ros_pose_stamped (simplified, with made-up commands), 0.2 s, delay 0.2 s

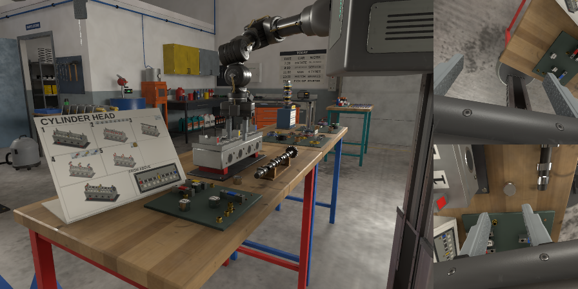R 403 -283 161, 0 0 -100, -100 8 0, 44. L 582 286 470, 0 0 -100, 0 -100 0, 110. Base. Camera 197 679 343, 27 -94 -21, -96 -28 0
right_pose: {position: {x: 0.4029, y: -0.2828, z: 0.1611}, orientation: {x: -0.677, y: 0.736, z: 0.000, w: 0.003}}
right_gripper: {position: 0.0442}
left_pose: {position: {x: 0.5823, y: 0.2860, z: 0.4697}, orientation: {x: 1.000, y: 0.000, z: 0.000, w: 0.000}}
left_gripper: {position: 0.1100}
base: {forward: 0.0000, left: 0.0000, turn_left: 0.000}

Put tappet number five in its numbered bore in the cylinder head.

right_pose: {position: {x: 0.3973, y: -0.2731, z: 0.0691}, orientation: {x: -0.784, y: 0.620, z: 0.002, w: 0.001}}
left_pose: {position: {x: 0.5825, y: 0.2856, z: 0.4697}, orientation: {x: 1.000, y: 0.000, z: 0.000, w: 0.000}}
